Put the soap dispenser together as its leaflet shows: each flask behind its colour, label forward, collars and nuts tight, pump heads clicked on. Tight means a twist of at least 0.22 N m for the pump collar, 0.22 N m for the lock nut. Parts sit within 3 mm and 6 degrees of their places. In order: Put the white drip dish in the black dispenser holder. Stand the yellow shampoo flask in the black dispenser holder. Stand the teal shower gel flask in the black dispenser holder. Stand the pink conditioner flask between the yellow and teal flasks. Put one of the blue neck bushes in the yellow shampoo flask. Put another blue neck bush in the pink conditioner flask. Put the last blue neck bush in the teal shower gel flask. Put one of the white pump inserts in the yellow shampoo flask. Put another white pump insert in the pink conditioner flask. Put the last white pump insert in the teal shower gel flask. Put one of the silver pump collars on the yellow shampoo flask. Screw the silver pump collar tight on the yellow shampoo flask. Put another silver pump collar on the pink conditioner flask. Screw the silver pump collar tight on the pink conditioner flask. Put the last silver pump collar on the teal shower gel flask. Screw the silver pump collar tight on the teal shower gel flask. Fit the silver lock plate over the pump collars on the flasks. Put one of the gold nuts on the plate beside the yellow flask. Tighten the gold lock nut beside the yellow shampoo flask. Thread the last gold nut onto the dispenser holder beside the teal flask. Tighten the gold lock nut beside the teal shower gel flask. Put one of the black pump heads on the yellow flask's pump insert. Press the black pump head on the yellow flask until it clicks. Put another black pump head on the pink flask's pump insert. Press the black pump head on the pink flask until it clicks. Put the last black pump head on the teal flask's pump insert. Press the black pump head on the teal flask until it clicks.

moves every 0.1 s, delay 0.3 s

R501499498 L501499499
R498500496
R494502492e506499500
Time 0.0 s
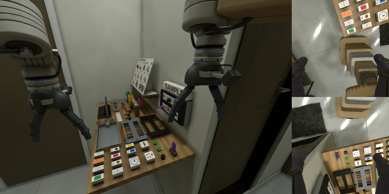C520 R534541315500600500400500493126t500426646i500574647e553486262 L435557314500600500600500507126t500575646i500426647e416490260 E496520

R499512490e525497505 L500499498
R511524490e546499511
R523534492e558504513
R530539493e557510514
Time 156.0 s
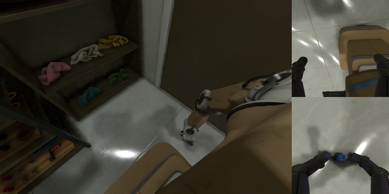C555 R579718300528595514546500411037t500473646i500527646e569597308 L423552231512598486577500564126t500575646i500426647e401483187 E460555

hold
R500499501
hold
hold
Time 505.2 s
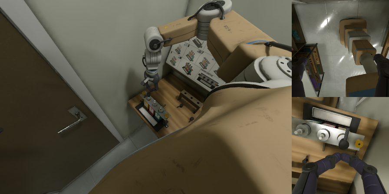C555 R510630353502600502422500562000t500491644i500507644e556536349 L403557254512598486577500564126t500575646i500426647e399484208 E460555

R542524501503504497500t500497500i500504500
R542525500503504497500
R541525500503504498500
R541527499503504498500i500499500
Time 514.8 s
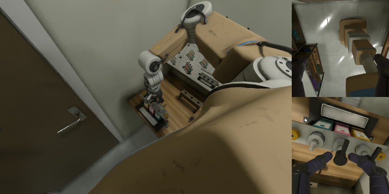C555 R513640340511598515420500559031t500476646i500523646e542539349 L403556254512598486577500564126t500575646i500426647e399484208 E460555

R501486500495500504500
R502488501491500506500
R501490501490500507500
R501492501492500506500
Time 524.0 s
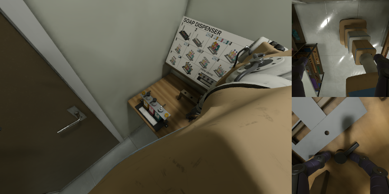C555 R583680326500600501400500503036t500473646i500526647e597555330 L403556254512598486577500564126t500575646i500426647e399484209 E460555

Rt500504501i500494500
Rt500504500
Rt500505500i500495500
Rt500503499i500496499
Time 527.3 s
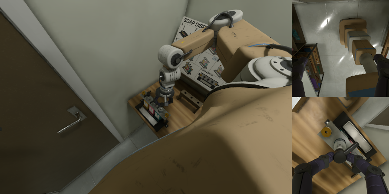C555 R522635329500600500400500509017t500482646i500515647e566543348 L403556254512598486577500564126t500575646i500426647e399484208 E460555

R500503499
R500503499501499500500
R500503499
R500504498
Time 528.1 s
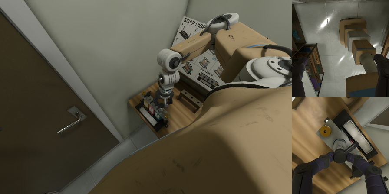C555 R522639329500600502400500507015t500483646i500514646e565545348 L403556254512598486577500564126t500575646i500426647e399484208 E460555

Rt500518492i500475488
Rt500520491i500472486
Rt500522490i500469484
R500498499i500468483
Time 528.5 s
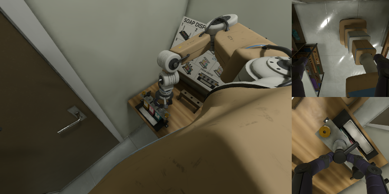C555 R522640329500600502400500507015t500483645i500514646e565546348 L403556254512598486577500564126t500575646i500426647e399484209 E460555

Rt500522490
hold
R500499498
Rt500520491i500471485
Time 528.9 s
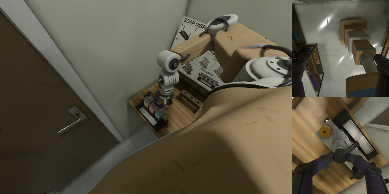C555 R522639329500600502400500507014t500483645i500514646e565545347 L403556254512598486577500564126t500575646i500426647e399484208 E460555

Rt500509497i500486495
Rt500499500i500500501
Rt500497500i500502500
Rt500496500i500504500
Rt500494500i500508500
Rt500493500i500509500
Rt500497500i500506500
hold
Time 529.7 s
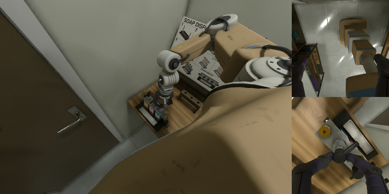C555 R522640329500600502400500507020t500480646i500516646e565546348 L403556254512598486577500564126t500575646i500426647e399484208 E460555

R500494498
R501487498
R501484498499500500500
R501484497
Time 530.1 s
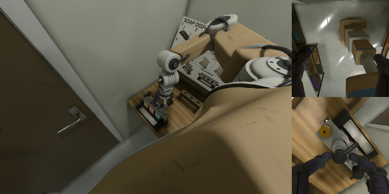C555 R522640329500600502400500507033t500475646i500524646e565546347 L403556254512598486577500564126t500575646i500426647e399484208 E460555

R501488497499500500500e501489501
hold
hold
hold
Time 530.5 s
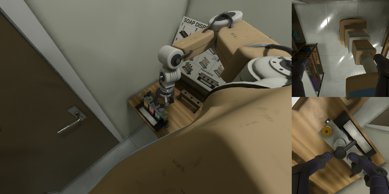C555 R523634329500600501400500506032t500475646i500524646e566543347 L403556254512598486577500564126t500575646i500426647e399484208 E460555

Rt500501500i500498500
Rt500504500i500496500
hold
Rt500504500i500496500
Rt500504500i500496500
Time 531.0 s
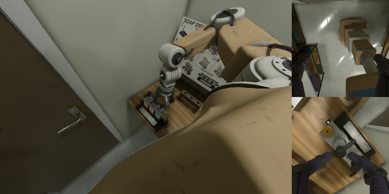C555 R523633329500600500400500507030t500476646i500523646e566541348 L403557254512598486577500564126t500575646i500426647e399484208 E460555

Rt500504500i500496500
Rt500504500i500496500
Rt500504500i500496500
Rt500504500i500496500
Rt500504500i500496500
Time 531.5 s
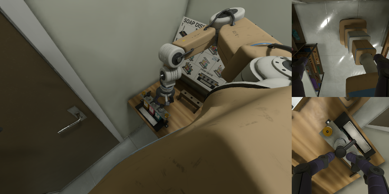C555 R523633329500600500400500507019t500482646i500517646e566541348 L403557254512598486577500564126t500575646i500426647e399484208 E460555

Rt500504500i500496500
Rt500504500i500496500
Rt500504500i500496500
Rt500504500i500496500
Rt500504500i500495500
Rt500504500i500498500
Rt500503499i500495498
R500499499t500510495i500484492
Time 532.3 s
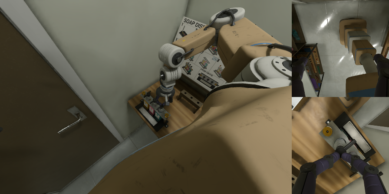C555 R523633329500600500400500507000t500492646i500509646e566541348 L403557254512598486577500564126t500575646i500426647e399484208 E460555

R500501499t500515492i500476487
R500504499t500509496i500486493
R500505498t500502500i500496499
R500506498t500502499i500495498
R500507498t500510495i500484492
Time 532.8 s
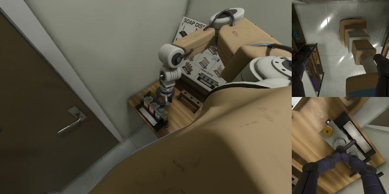C555 R523634329500600500400500507000t500495645i500506646e566541348 L403557254512598486577500564126t500575646i500426647e399484208 E460555

R500508498t500518490i500474484
R500506499t500520489i500471482
hold
Ri500472483
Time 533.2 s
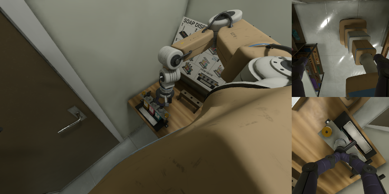C555 R522636329500600500400500506000t500495645i500506645e566543348 L403557254512598486577500564126t500575646i500426647e399484209 E460555

R501501499
R501497499
R501492498
R500487498
R500489498
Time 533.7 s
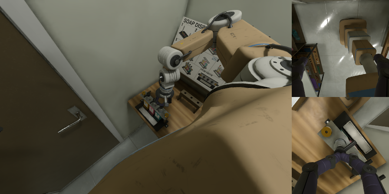C555 R523636329500600500400500506000t500495645i500505645e566543348 L403557254512598486577500564126t500575646i500426647e399484209 E460555

R500494498500500499500
hold
hold
hold
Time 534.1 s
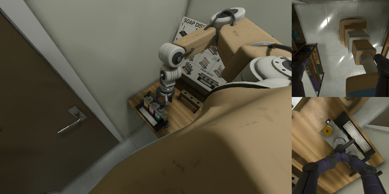C555 R523633329500600500400500506000t500495645i500506645e566541347 L403556254512598486577500564126t500575646i500426647e399484208 E460555

Rt500514492i500477487
Rt500508496i500486493
R500499497t500501499i500496498
Rt500499500i500499500
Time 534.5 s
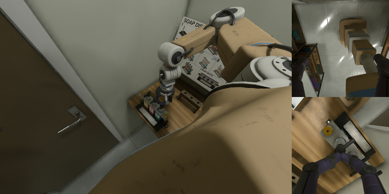C555 R523632329500600500400500507000t500495645i500506645e566541348 L403557254512598486577500564126t500575646i500426647e399484208 E460555

Rt500499499
hold
Ri500498499
R498495498500501500500t500500499i500499499
R492485498500504500500t500489502i500511502e490486503
R483477497500507500500t500474502i500529502e480475503
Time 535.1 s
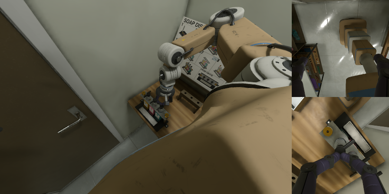C555 R523633328500600500400500507000t500492645i500507646e566541348 L403557254512598486577500564126t500575646i500426647e399484208 E460555

R469474494500511500500t500468502i500537501e464471503
R459475491500514500500t500473500e455475501
R454480490500515500500e453483498
R454484489499514500500t500494499i500506499e453484494
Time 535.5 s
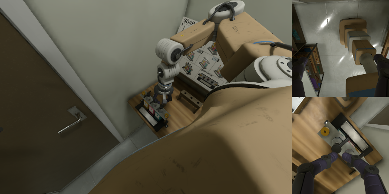C555 R519628328500600500401500512017t500482646i500515647e561536348 L403557254511598486577500564126t500575646i500426647e399484208 E460555

R462488491e461484492
R474492494500502501500e474489493
R489496496t500501500i500499500e489497497
R498498498
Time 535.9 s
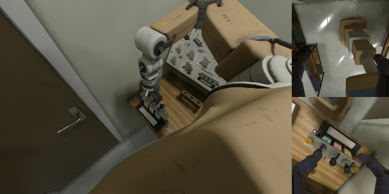C555 R500618325500600500406500533072t500456646i500544647e542525348 L403556254512598486577500564126t500575646i500426647e400484209 E460555

hold
hold
hold
hold
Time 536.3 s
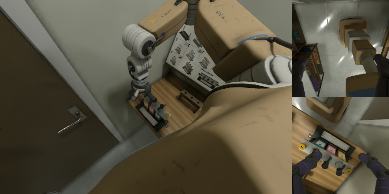C555 R493617323500600500406500535071t500456646i500544647e535523346 L403556254512598486577500564126t500575646i500426647e400484208 E460555

R501499500
hold
hold
hold
hold
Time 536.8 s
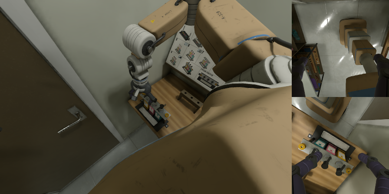C555 R493617324500600500406500535071t500456646i500543647e535523346 L403556254512598486577500564126t500575646i500426647e399484208 E460555

hold
hold
hold
hold
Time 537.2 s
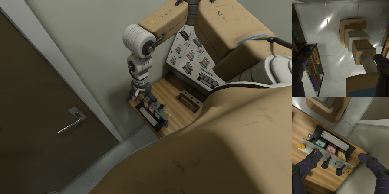C555 R493617324500600500406500535071t500456646i500543647e535523346 L403556254512598486577500564126t500575646i500426647e399484208 E460555

hold
hold
hold
hold
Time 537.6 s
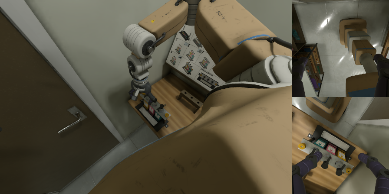C555 R493617324500600500406500534071t500456646i500543647e535523346 L403556254512598486577500564126t500575646i500426647e399484208 E460555

done
